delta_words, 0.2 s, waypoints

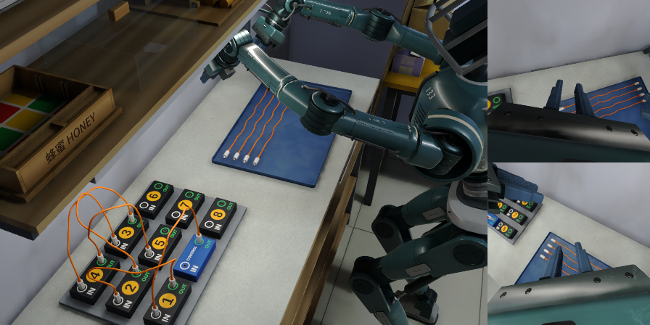R 15 780 1405, -59 77 -23, -37 0 93, 24. L -105 783 1299, -43 77 48, 74 0 67, 24. Base. Camera 1882, 0 65 76, 100 0 0

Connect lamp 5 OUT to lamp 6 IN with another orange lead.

R right 17 down 22 away 22 tipaway 4 ccw 2 tipright 4 L right 16 down 21 near 2 tipnear 5 cw 3 tipright 1 B500500500
